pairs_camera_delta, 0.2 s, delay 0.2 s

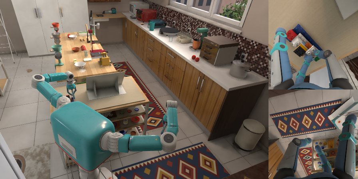R 254 286 1379, -4 82 57, -82 -35 45, 17, tips 0 -16 123, 95 0 110, 0 15 123, -96 0 108. L -623 43 1805, -5 82 57, 88 -23 41, 8, tips 0 10 123, 87 0 116, 0 -11 123, -87 0 115. Base. Camera 1202, 4 -83 -56

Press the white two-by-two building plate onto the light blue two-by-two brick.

R: position x=+0 y=+0 z=+0 rotation rx=+0.0 ry=+0.1 rz=-0.1 thumb thumb_x=+0 thumb_y=-1 thumb_z=-1 index index_x=+2 index_y=+0 index_z=-2 middle middle_x=+0 middle_y=+0 middle_z=-1 ring ring_x=+0 ring_y=+0 ring_z=+0 | L: position x=-26 y=+18 z=-35 rotation rx=-0.2 ry=+2.6 rz=+1.9 grip=-8 thumb thumb_x=+0 thumb_y=-4 thumb_z=-1 index index_x=-2 index_y=+0 index_z=+1 middle middle_x=+0 middle_y=+6 middle_z=-3 ring ring_x=+2 ring_y=+0 ring_z=+1 | base forward=+0 left=+0 turn_left=+0.0
